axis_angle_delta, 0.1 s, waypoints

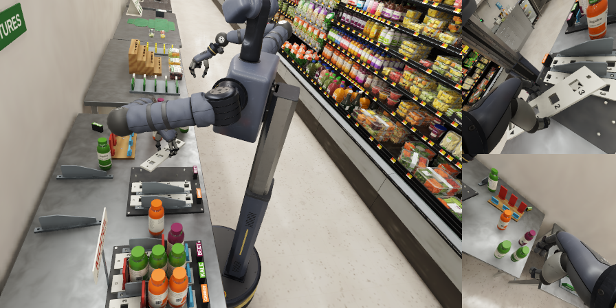R 369 -433 320, 0 0 -100, 91 42 0, 32, tips 15 23 124, 24 70 126, 6 70 125, -10 40 66, -22 39 59. L 338 44 126, 0 -1 -100, 98 -21 0, 50, tips 15 -14 124, 23 -79 125, 6 -79 125, -10 -43 56, -22 -42 51. Base. Camera -98 1010 921, 12 -80 -59, -95 -25 16

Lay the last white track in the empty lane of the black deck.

right position: -0.1 0.1 0.0; rotation: -0.09 -0.06 0.99 0.3; gripper: 3.2; thumb: 0.0 0.0 0.0; index: 0.0 0.2 0.0; ring: 0.0 0.0 0.0; little: 0.1 0.0 -0.1
left position: -0.3 2.1 1.3; rotation: 0.04 0.02 -1.00 13.6; gripper: 3.6; thumb: 0.2 -3.1 -0.7; index: -0.1 1.7 -0.3; middle: -0.1 1.4 -0.3; ring: 0.0 0.0 0.0; little: 0.1 0.2 0.2
base: 0.0 0.0 -0.1
